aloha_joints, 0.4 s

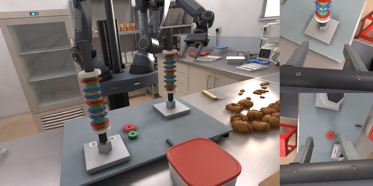R joints -39 40 -1 58 -15 95 114, 470 34 1200, 0 0 -100, 96 26 0, 50. L joints 32 9 2 111 30 63 63, 395 269 1060, 24 -67 -71, -94 -34 0, 67. Torso joints 552. Base. Camera 1092 -259 1213, -88 32 -36, 37 92 -8
[0.561, 0.150, 0.036, 1.929, 0.525, 1.105, 1.094, 0.61, -0.688, 0.690, -0.018, 1.006, -0.257, 1.664, 1.983, 0.46, 0.552, 0.000, 0.000, 0.000]

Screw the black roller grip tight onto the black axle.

[0.561, 0.151, 0.035, 1.928, 0.525, 1.105, 1.093, 0.61, -0.636, 0.609, -0.032, 1.131, -0.263, 1.606, 1.931, 0.46, 0.552, 0.000, 0.000, 0.000]
